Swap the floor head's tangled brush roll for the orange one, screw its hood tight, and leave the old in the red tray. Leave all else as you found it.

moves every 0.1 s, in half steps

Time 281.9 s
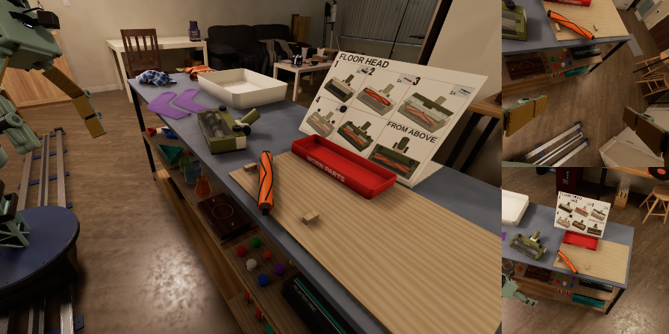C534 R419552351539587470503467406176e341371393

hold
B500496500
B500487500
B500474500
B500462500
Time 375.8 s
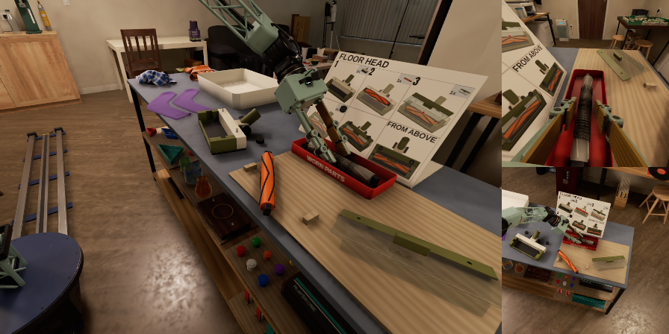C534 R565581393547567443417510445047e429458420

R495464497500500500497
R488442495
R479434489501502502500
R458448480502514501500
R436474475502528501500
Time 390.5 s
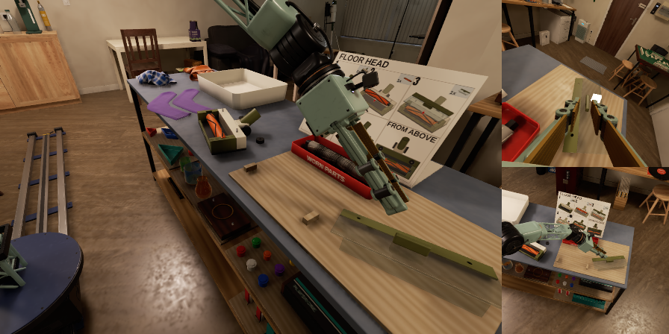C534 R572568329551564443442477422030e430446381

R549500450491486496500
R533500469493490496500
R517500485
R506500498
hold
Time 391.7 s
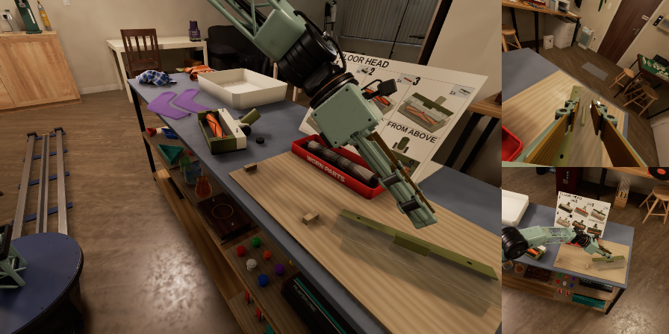C534 R578568323556561444446475420030e432453377

R504522491
R504538484
R504546482501500498500
R503540487
R498528494499498498500
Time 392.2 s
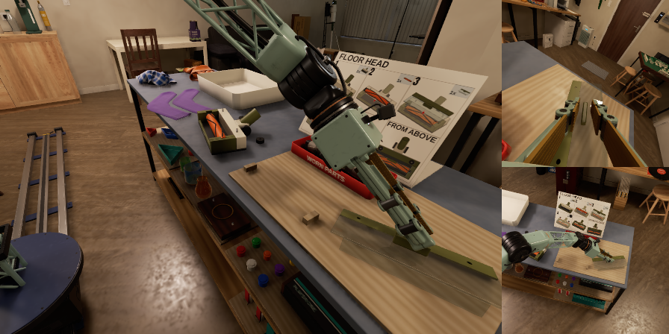C534 R578578320556561444446476420030e433460374

R498516499
R497512497
hold
hold
hold
R501500502500500500470
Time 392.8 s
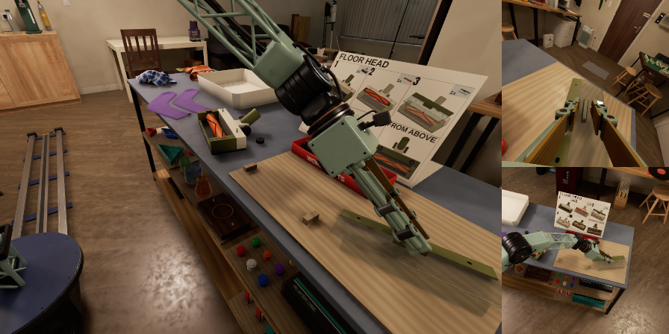C534 R578580319556561444446476419030e434461374

hold
hold
hold
hold
hold
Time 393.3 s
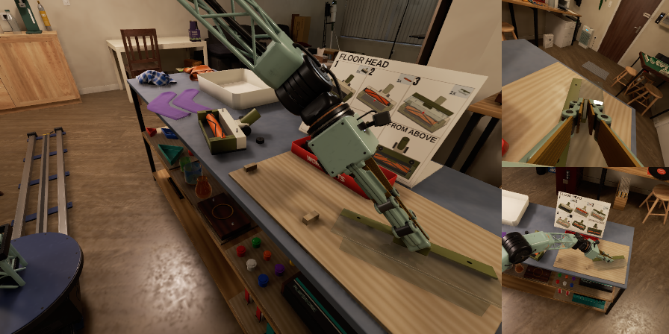C534 R578580320556561444446476419011e434461374

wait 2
R500482500
R498462501
R488434511
R476422527501502502500
R458432552502508501500
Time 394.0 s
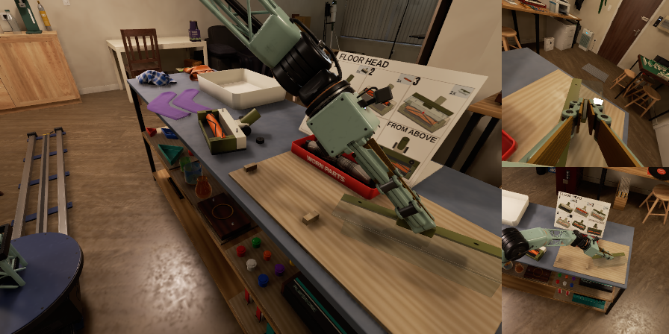C534 R576568322557560444446476419011e431449375

R444458570504516499500
R436482579504518499500
R433494584502516499500
R431502584502516499500
R429502585502516501500
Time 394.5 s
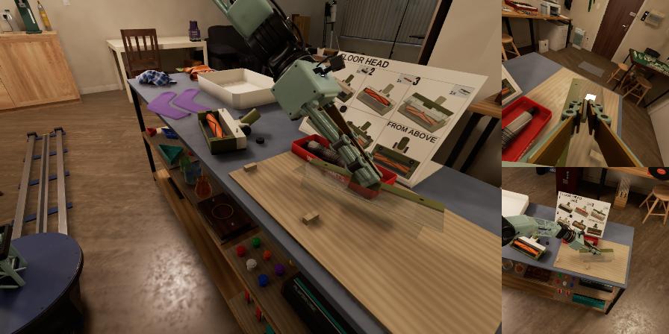C534 R559562344553560440437482425011e425434391

R429502585504516501500
R431500584504516501500
R431500584504518501500
R431500584502518499500
R431500584502516499500
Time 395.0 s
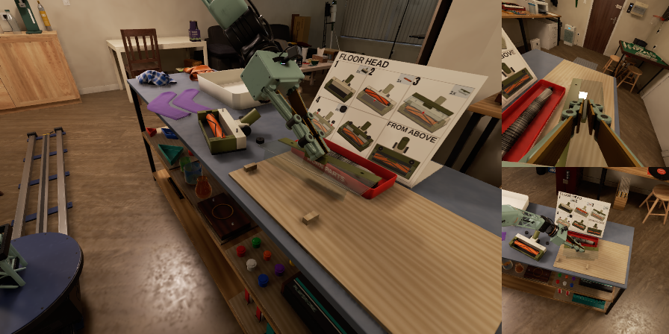C534 R540562367547561436427486433011e419425408

R432504586504516501500
R430502587504516501500
R432500586504516499500
R431502584502516499500
R431502584502516499500
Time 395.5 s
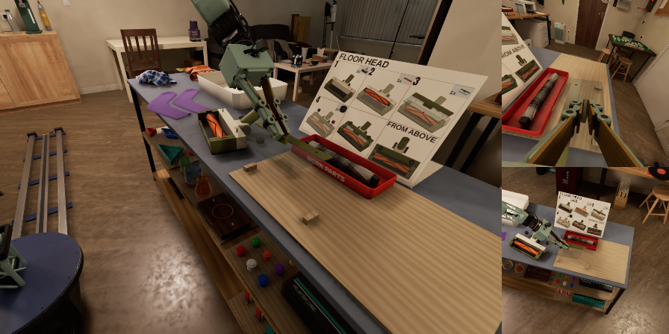C534 R523562388542562433420491441011e413420426

R431502584502516499500
R432500586504514499500
R430500587504514501500
R429500585504516501500
R431502584504516499500
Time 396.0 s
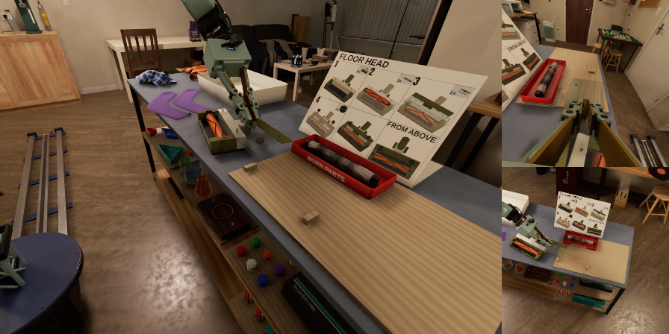C534 R503562414535563431413495452011e405417442

R432502586504516499500
R432502586504516499500
R431502584504516499500
R434502581502514499500
R439502574502512499500
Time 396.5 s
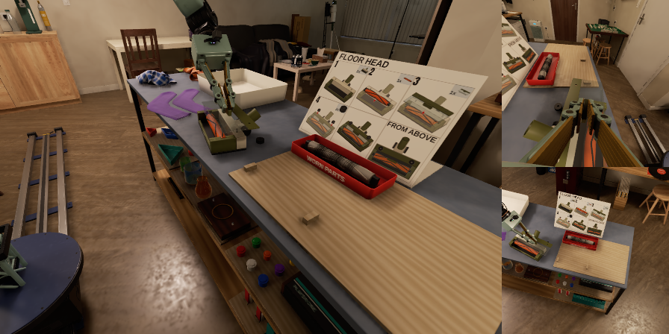C534 R484562437529564429407500462011e396416458

R455502555502510501500
R470502537502508501500
R486502516
R495502505
hold
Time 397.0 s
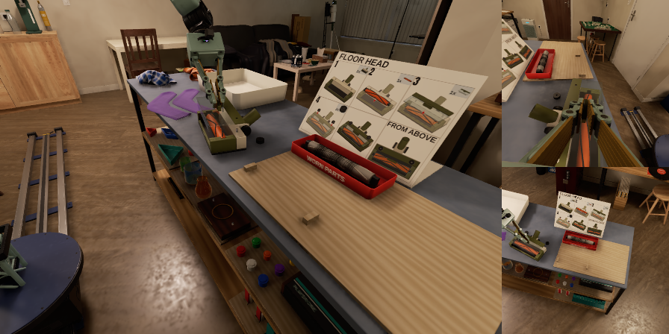C534 R477562445525565428405500467011e393417464

hold
hold
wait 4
R500502500
R498506501
R498510501
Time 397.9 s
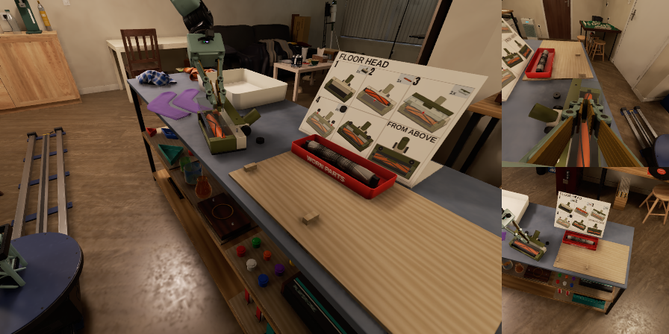C534 R477563446525565428405500468011e393417464

R498510501
R500510500
R500510500
R500510500
R499508498502500499500
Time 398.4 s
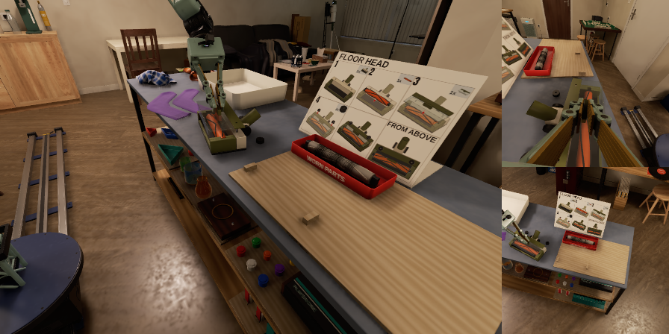C534 R477566446525565428405500468011e394420465

R501504496
R501502496
R502502499
R501504502498500501500
R499506502496500499500
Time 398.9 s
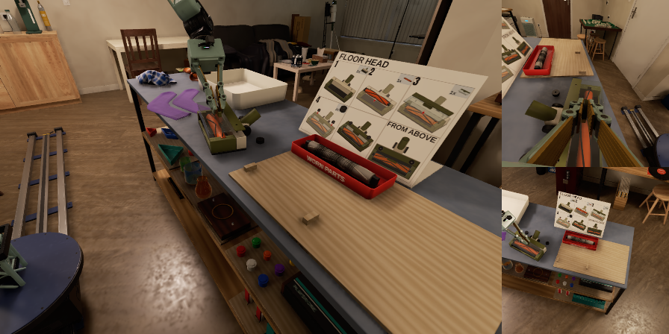C534 R477567445525565428405500468011e395420465

R499508502
R499510502496500499500
R500512500495500497500
R500512500
R498510501
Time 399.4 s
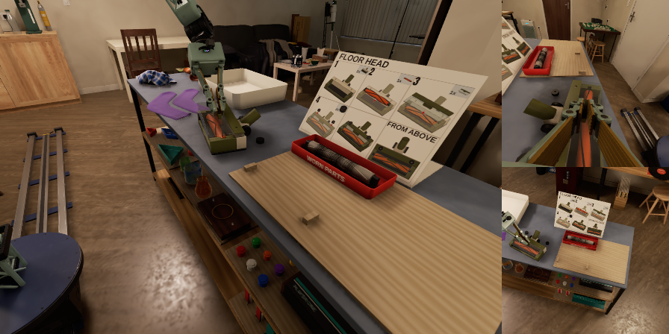C534 R477569445525563426405500468011e395423466

R500500500500500500500
hold
hold
hold
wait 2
R499496502498498499500
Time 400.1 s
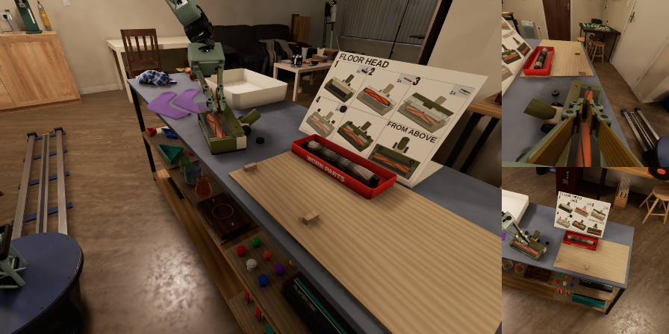C534 R477569445525563426405500468011e395423467

R499492502495498497500
R500490500495498497500
R501494498496498499500
R499496498498500499500
hold
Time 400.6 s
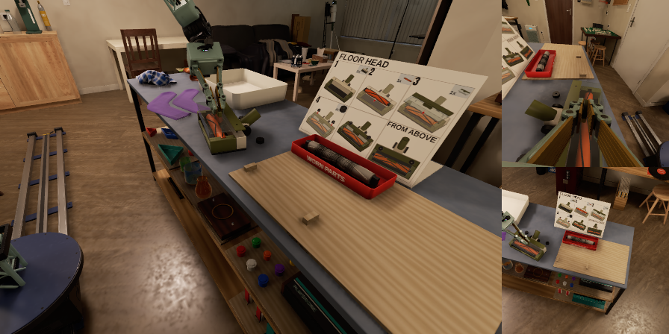C534 R477567445527560425406501466011e395423468

hold
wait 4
R500500500
R500502500498500501500
hold
R500502500498500501500
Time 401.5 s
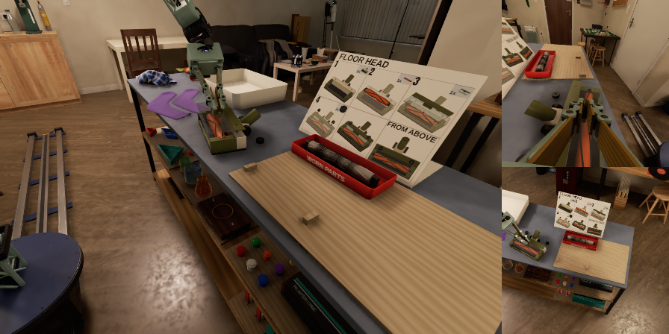C534 R477567445527559424406500466011e395424468

R500504500498500501500
R501506502498500499500
R499508502498500499500
R499508502498500499500
R501508502
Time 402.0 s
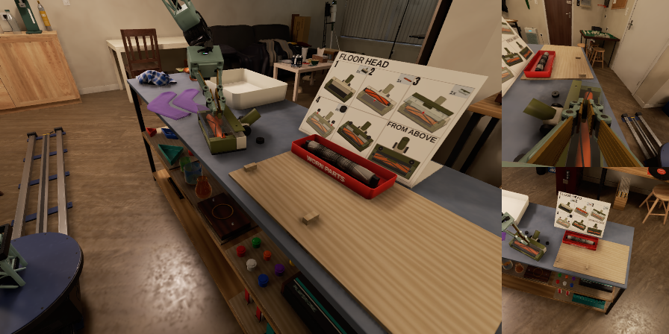C534 R477569445527558423406500467011e395427470

R500508500
R500506500
hold
R500502500
R500502500
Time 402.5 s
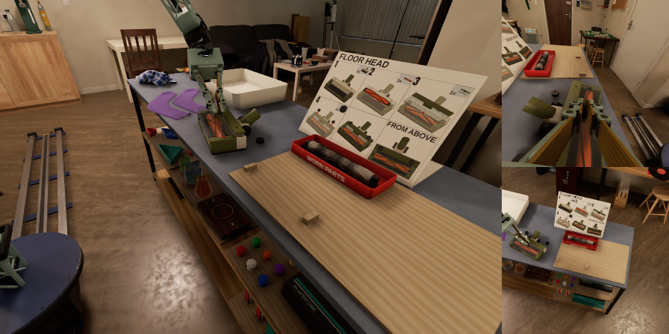C534 R477571446527557423406500467011e396428470

hold
R498500501
R498502501
R500504500
R500506500
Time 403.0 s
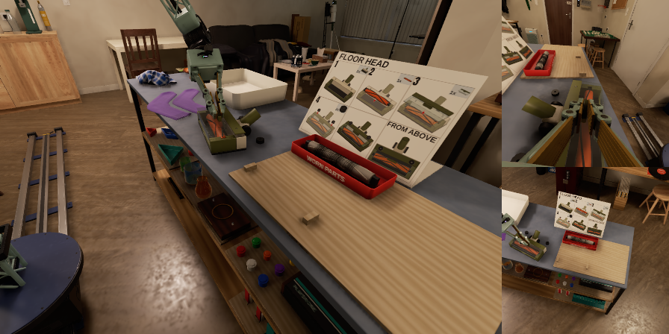C534 R477571445528557423406500466011e396428470

R500508500
R500508500
R500508500
R500508500
hold
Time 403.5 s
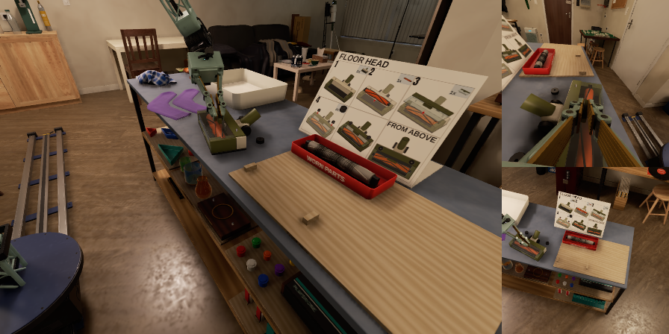C534 R477574445527557423406500467011e397430470

hold
hold
R500500500500500500500
hold
hold
hold
R500500500500500500519
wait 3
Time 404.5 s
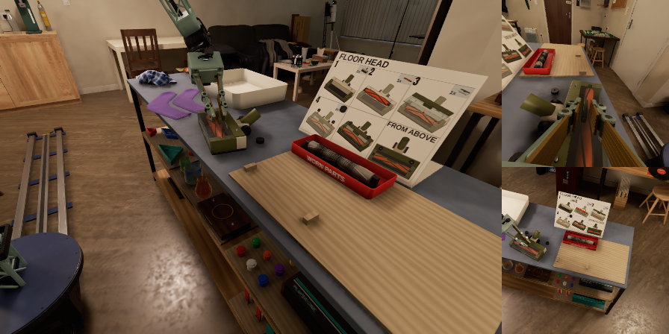C534 R477574445528557423406500467030e397430471

hold
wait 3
R500486500
R502468499501500502512
R508452498
R515446494502502501500
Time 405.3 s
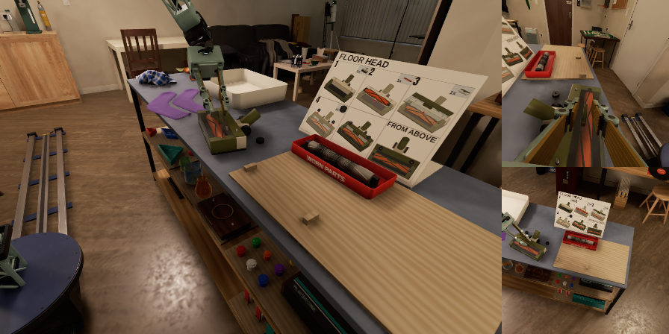C534 R477569445527558423406500466033e395425469

R518462491510506508500
R522482488520510511500
R529498484524512514500
R537504484529512515500
R541506483533510516500
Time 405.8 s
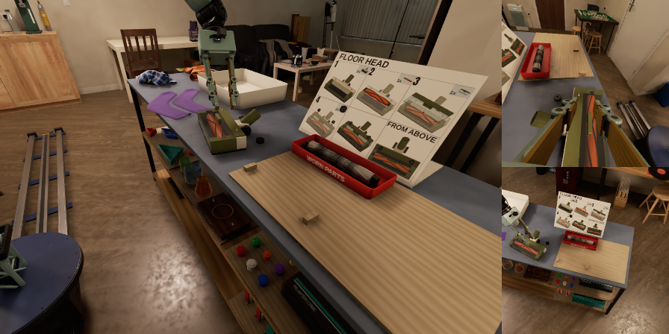C534 R485563442515572432404495474042e399419457

R542506481535510514500
R542506481534508512500
R545506482536506509500
R544506480537504509500
R546506480539502506500
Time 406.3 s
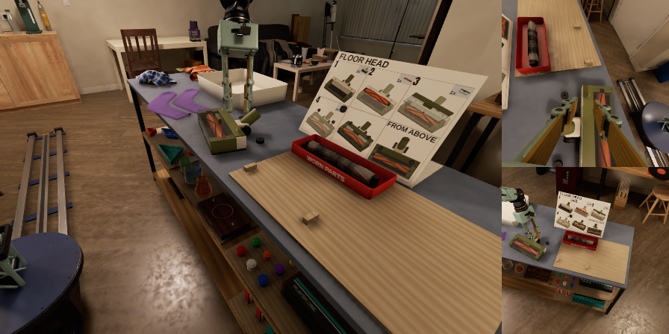C534 R496564437501590457403491479042e407418438

R546508480540502504500
R546506480540500502500
R548506479539500498500
R545508482538500496500
R537508484532500496500
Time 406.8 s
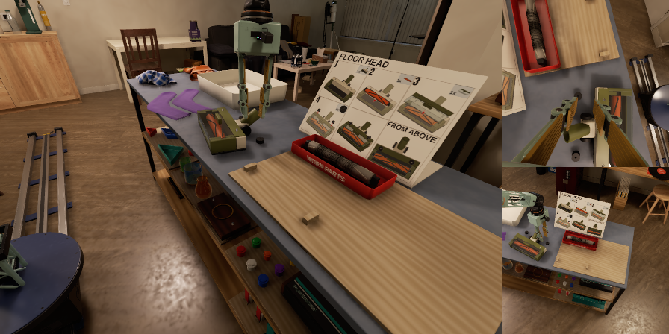C534 R509566432498599489403496477042e414418419

R528508489524498498500
R519510493514498498500
R511510495
hold
R501502498501502498500
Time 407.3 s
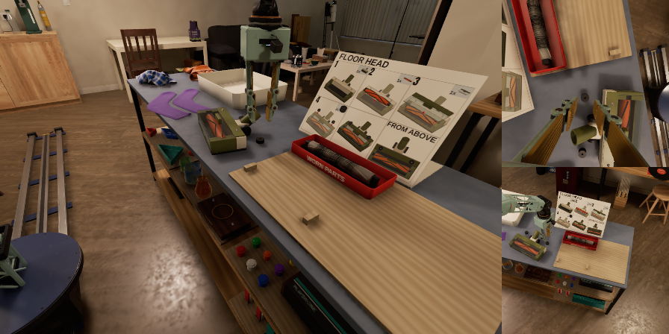C534 R513568430499600499403499476042e416420412

hold
hold
hold
hold
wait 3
R500516500
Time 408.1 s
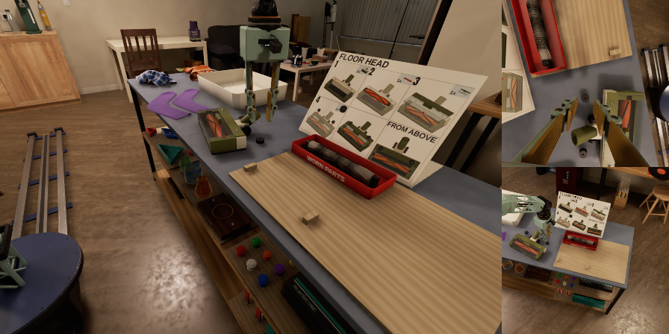C534 R514568430500600500403500477042e416419412

R500536500
R500562500
R500574500
R500566500
R500548500
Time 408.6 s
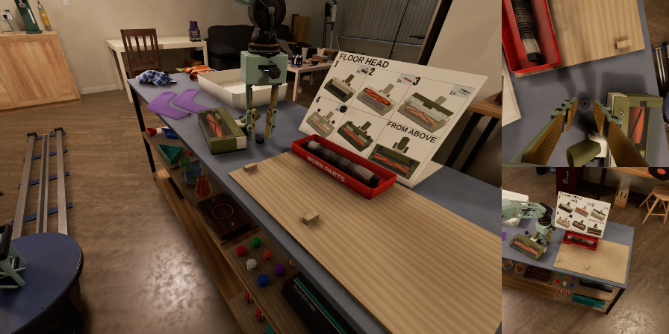C534 R514584430499600500403499477042e420429413

R500528500
R500518500
R500508500
hold
hold
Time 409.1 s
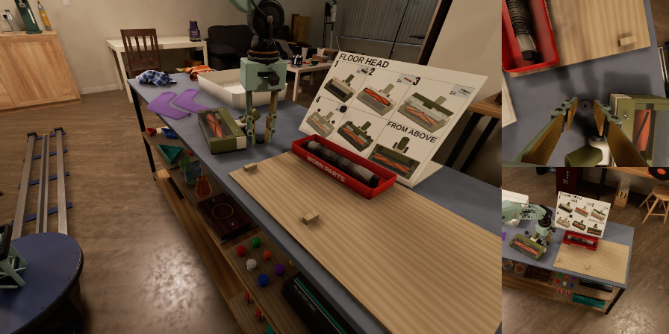C534 R514587430500600500403500477042e422431413

R500500500500500500474
hold
hold
hold
hold
hold
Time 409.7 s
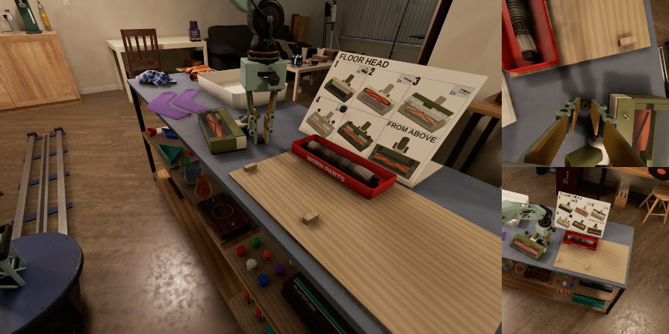C534 R514588430500600500403500477027e422431413

hold
hold
R500482500
R498460501
R496430499
R489418497
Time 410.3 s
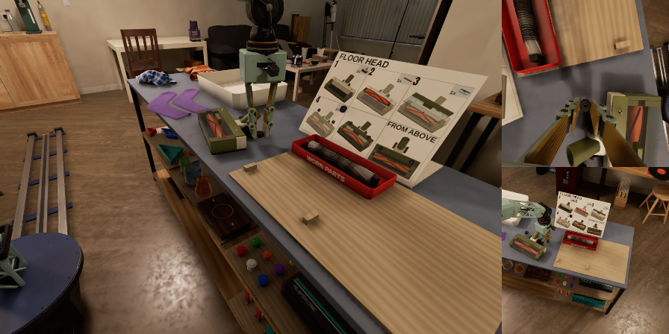C534 R513579430501600500403501477026e419425412

R456434489
R427466480
R422490477
R433498480499502504500
R456502489
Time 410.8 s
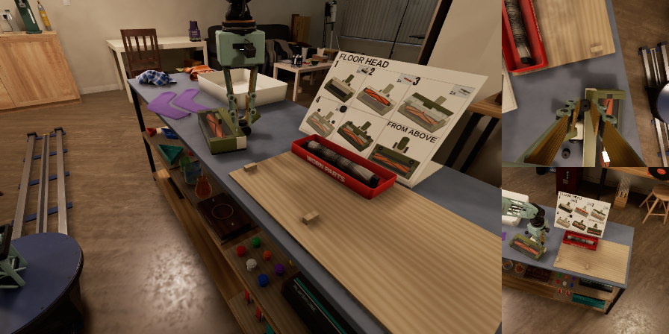C534 R497570426502600500403502477026e409407410

R480502495
R494500500
hold
hold
hold
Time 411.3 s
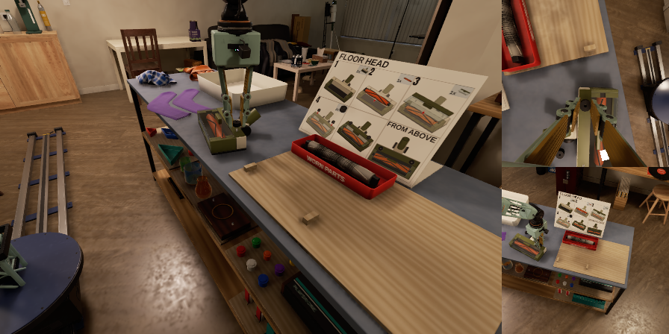C534 R494570425500600500403500478026e408406410

hold
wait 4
R500504500
R502506499500502500500
R502508499500516500500
R500506500500530500500
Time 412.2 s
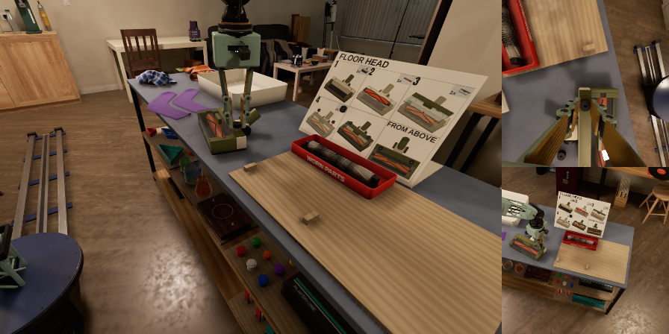C534 R494571425499600500401499483026e409407410

R498506501501534498500
R500506500499534498500
R500506500500536500500
R500508500500536500500
R500506500500536500500
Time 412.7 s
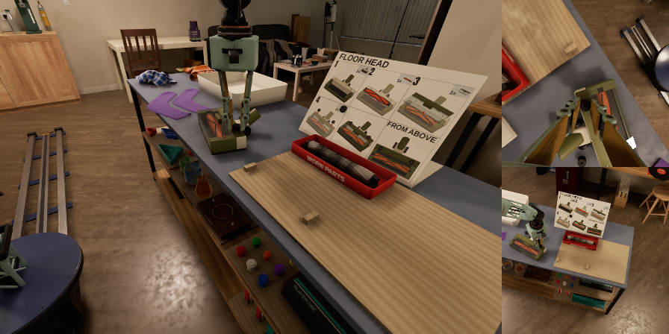C534 R494573425500600500401500517026e409408410

R500504500500538500500
R500504500500554500500
R500502500500570500500
R500502500500576500500
R498502501500578500500
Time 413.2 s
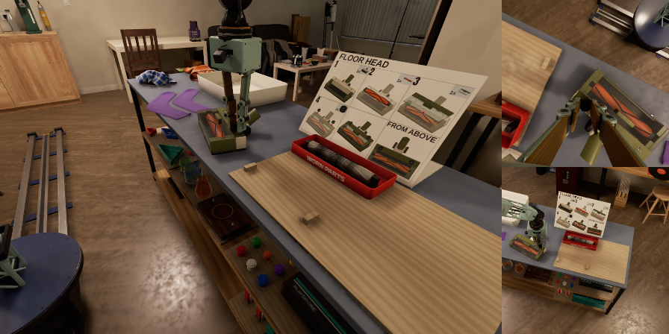C534 R494573425500600499426500567026e410408410

R498502501500580500500
R498502501500580500500
R498502501500578500500
R498502501500578500500
R498502501500578500500
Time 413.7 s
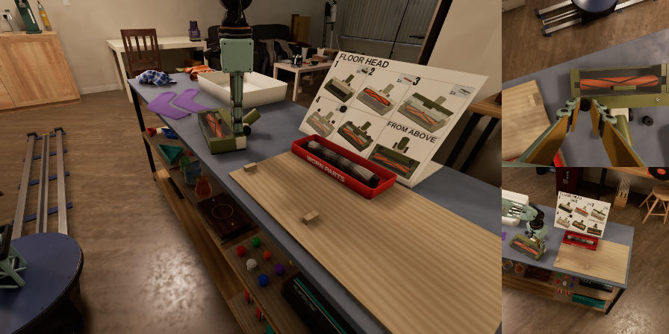C534 R494573425500600500494500600026e410408410

R498502501500578500500
R499502502500578500500
R499502502500578500500
R499502502500578500500
R499502502500580500500
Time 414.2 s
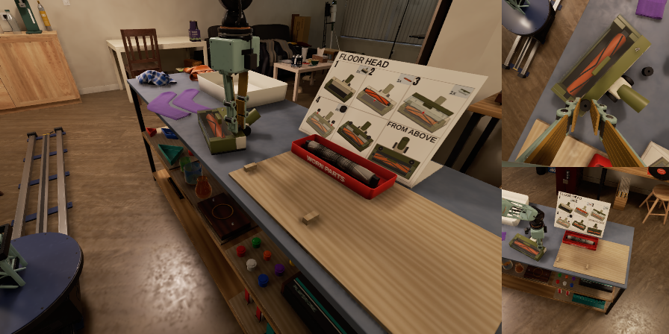C534 R494573425500600500565500576026e410408410

R499502502500578500500
R499502502500578500500
R499502502500578500500
R499502502500578500500
R499502502500580500500
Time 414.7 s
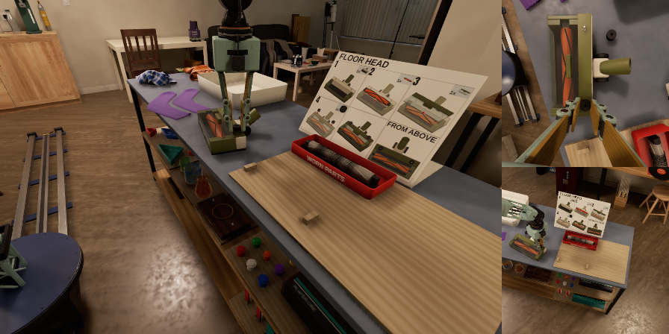C534 R494573425500600499599500510026e410408410

R499502502500578500500
R499502502500578500500
R501502502500578500500
R501502502502578499500
R501502502502578499500
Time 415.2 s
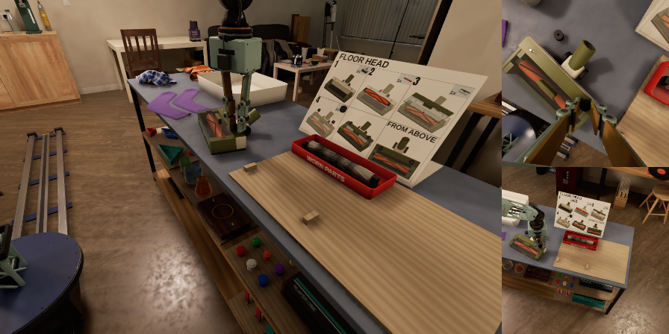C534 R494573425499600500579500439026e410408409

R501502504500580500500
R501502504500574500500
R501502502500544500500
R501502502501514498500
hold
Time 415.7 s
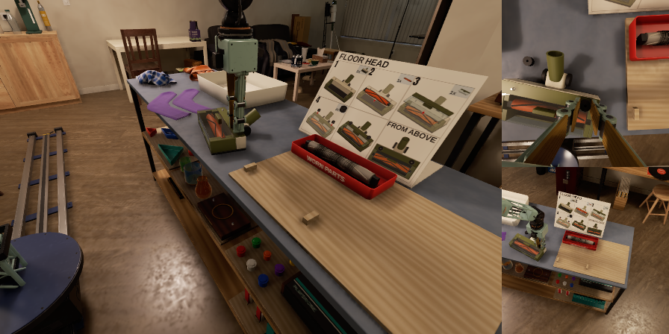C534 R494573425500600500539500408026e410408409

R501502502500500500500
hold
hold
R500500500
hold
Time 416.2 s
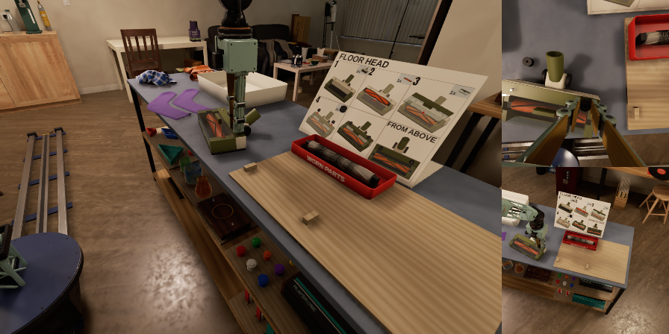C534 R494573425500600500538500408026e410408409

hold
hold
R500500500500500500510
hold
hold
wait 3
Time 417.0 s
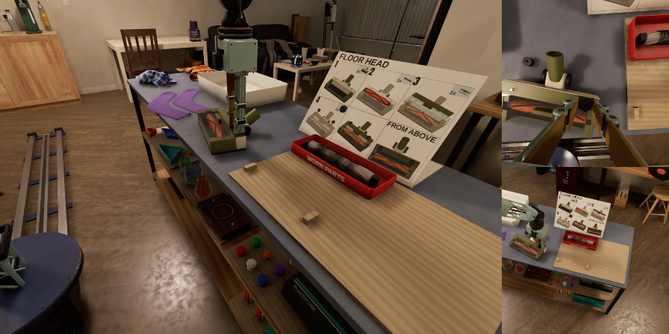C534 R494573425500600500539500408037e410408409

R501500502500468500500
R501502502500436500500
R501502502500426500500
R500500500500422500500
R500500500500420500500
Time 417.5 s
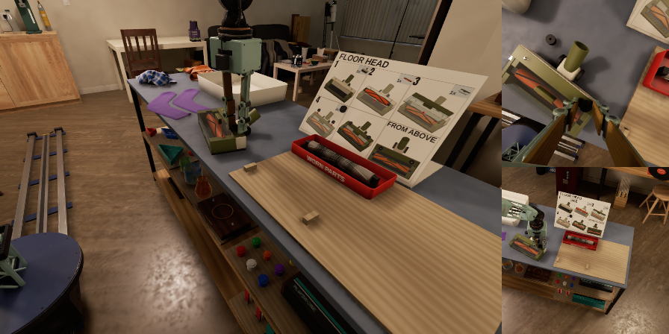C534 R494574425500600500581500441037e410408410

R500500500500422500500
R500500500500420500500
R500500500501420502500
R500500500501420502500
R500502500500422500500
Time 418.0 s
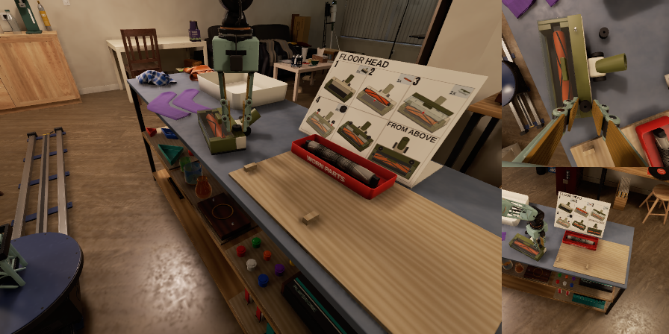C534 R494574425499600500599501514037e410409410

R500500500502422499500
R500500500500420500500
R499500498500420500500
R500498500500420500500
R502500499500422500500
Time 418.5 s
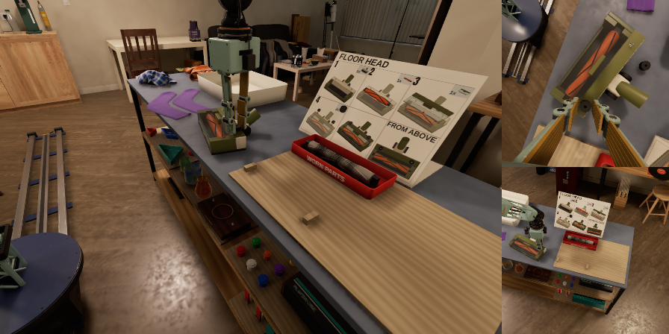C534 R494574425500600500560500580037e410408410

R501500502500422500500
R498500501500420500500
R500500500500420500500
R500500500500420500500
R500500500500420500500
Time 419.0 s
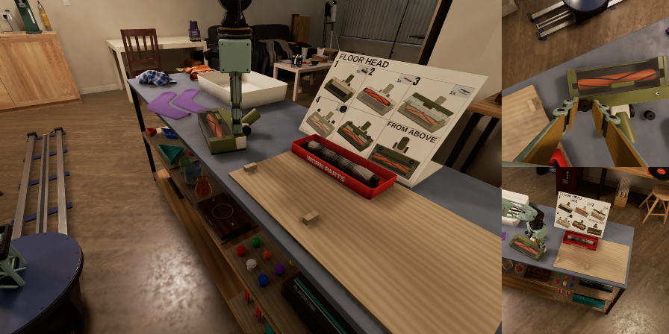C534 R494574425500600500488500599037e410408410

R500500500500422500500
R500500500500422500500
R500500500500420500500
R500500500500420500500
R500500500500422500500
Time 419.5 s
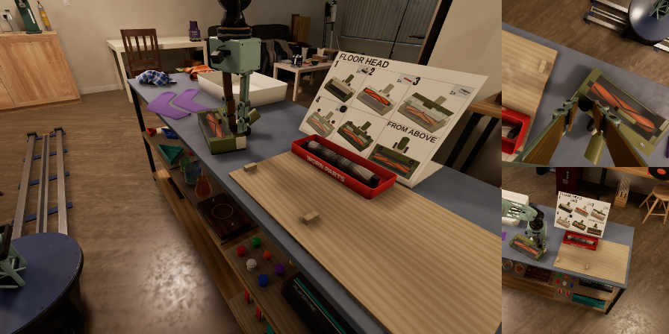C534 R494574425500600500427500568037e410408410

R500500500500422500500
R500500500500420500500
R500500500500420500500
R500500500500420500500
R500500500500422500500
